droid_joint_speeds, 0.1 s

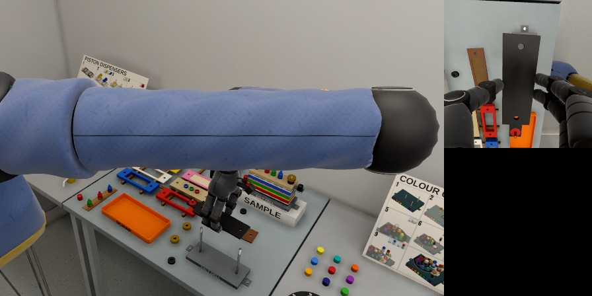R joints 105 62 -126 127 -68 -7 -27, 545 -381 185, -2 0 -100, -100 4 2, 50, tips 0 -36 177, 15 37 178, -15 37 178. Torso joints 901. Base. Camera -131 -750 948, 72 41 -56, 54 -84 7

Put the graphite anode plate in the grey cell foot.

[-0.17, 0.09, -0.05, -0.01, 0.12, -0.19, -0.13, 0.77, 0.000, 0.000, 0.000, 0.000, 0.000, 0.000, 0.000, 0.000, 0.000, -0.006, 0.000, 0.000, 0.00]
